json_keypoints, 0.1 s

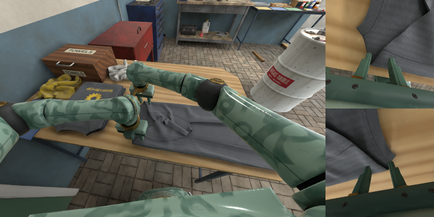R 582 56 841, 13 -2 -99, 26 96 2, 38. L 378 91 833, -1 0 -100, -25 -97 0, 37. Base. Head -5 52. Camera 168 -7 1301, 61 -5 -79, -9 -100 0
{"right": {"points": [566.1, 57.7, 960.3, 574.3, 27.5, 840.9, 589.6, 83.7, 841.9]}, "left": {"points": [378.5, 90.9, 953.2, 370.5, 63.8, 833.2, 384.8, 118.8, 833.2]}, "base": [0.0, 0.0, 0.000], "head": [-0.089, 0.908]}

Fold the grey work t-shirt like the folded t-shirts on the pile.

{"right": {"points": [566.9, 60.3, 947.6, 574.8, 26.9, 829.0, 590.1, 83.1, 828.5]}, "left": {"points": [380.5, 93.2, 943.7, 371.1, 64.1, 824.2, 385.5, 119.1, 823.2]}}
